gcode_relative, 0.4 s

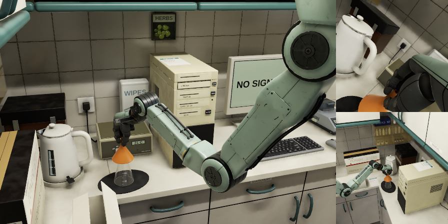R 726 -225 193, 17 -8 -98, 85 -49 19, 4, tips 19 42 148, 31 65 149, 8 67 149, -13 52 67. Camera 60 656 758, 43 -82 -38, -88 -47 1

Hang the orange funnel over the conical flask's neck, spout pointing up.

G91 G1 X0.0 Y0.0 Z0.0 A0.0 B0.0 C0.0 S11.9
M100 (thumb) 0.1 -7.8 1.1
M100 (index) 0.4 6.3 1.0
M100 (middle) 0.0 6.6 1.1
